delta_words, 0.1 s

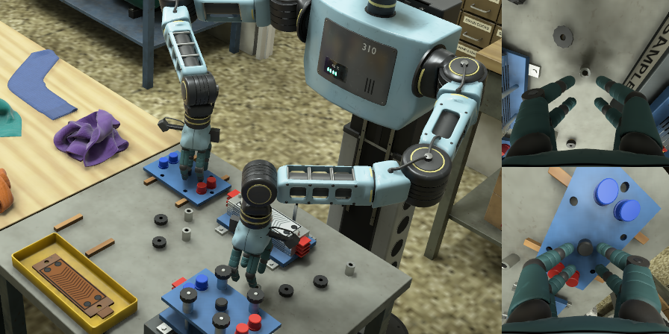R -36 1085 1491, 1 100 0, 16 0 99, 31, tips 19 -24 131, 19 23 131, -19 23 131, -19 -23 131. L 91 1065 1132, 0 100 0, -39 0 -92, 28, tips 19 22 131, 19 -22 131, -19 -22 131, -19 22 131. Base. Camera 1125, 5 58 81, 100 -9 0

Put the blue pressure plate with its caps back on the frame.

R down 1 tipaway 0 close 7t500507500i500494500m500494500r500506500 L right 1 tipaway 0 open 1t500500500i500499500m500500500r500500500 B500500500
